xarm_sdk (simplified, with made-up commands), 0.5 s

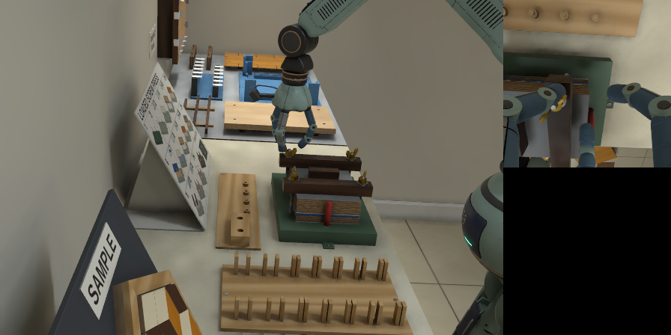R 510 -208 125, 1 0 -100, -32 -95 0, 51, tips 0 -34 147, 28 16 147, -29 16 147. Base. Camera 471 1237 671, 8 -92 -40, -99 -11 7
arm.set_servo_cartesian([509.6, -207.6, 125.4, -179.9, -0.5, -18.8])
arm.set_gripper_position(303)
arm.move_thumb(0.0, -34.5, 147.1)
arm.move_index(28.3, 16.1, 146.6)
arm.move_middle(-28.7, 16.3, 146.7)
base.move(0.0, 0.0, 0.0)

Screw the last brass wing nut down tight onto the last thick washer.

arm.set_servo_cartesian([497.7, -213.0, 125.3, -180.3, -0.4, -29.1])
arm.set_gripper_position(217)
arm.move_thumb(0.0, -14.5, 140.1)
arm.move_index(28.1, 15.5, 146.6)
arm.move_middle(-28.9, 16.5, 146.8)
base.move(-0.1, 0.0, 0.0)
